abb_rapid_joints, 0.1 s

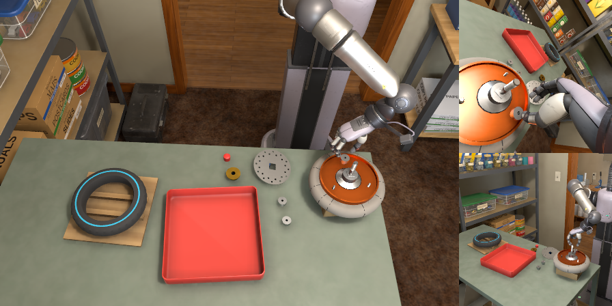R joints 120 2 50 80 -73 -92 142, 517 -21 159, 0 0 -100, 20 -98 0, 28, tips 12 19 104, 20 60 105, 5 60 105, -9 34 56. Torso joints 830. Base. Camera 1129 -301 984, -58 -3 -81, -5 100 0
MoveAbsJ [120.4,1.5,50.3,80.2,-73.5,-91.7,141.5], vmax, fine, tool0;
g_MoveTo 28.3;
Set_thumb [12.1,18.9,104.4];
Set_index [19.8,59.7,104.9];
Set_middle [5.4,60.1,105.1];
Set_ring [-8.8,33.9,55.7];
Set_torso [830.1];
Set_base [0.0,0.0,0.0];

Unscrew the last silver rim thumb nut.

MoveAbsJ [119.4,0.0,50.5,80.0,-72.9,-91.6,143.6], vmax, fine, tool0;
g_MoveTo 28.5;
Set_thumb [11.7,19.4,104.4];
Set_index [19.9,58.9,104.8];
Set_middle [5.4,60.2,105.0];
Set_ring [-8.8,33.9,55.8];
